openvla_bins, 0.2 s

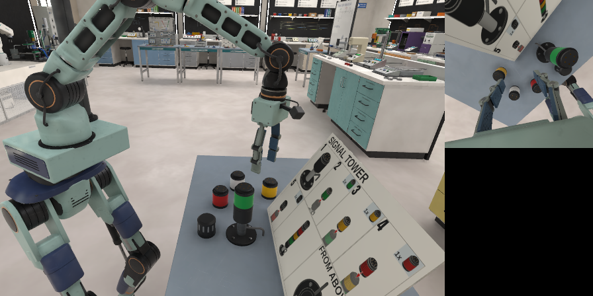R 119 35 753, -4 89 45, -62 33 -72, 76. Base. Camera 524, 3 -90 -43

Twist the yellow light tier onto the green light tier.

143 133 161 127 104 114 141 128 128 128
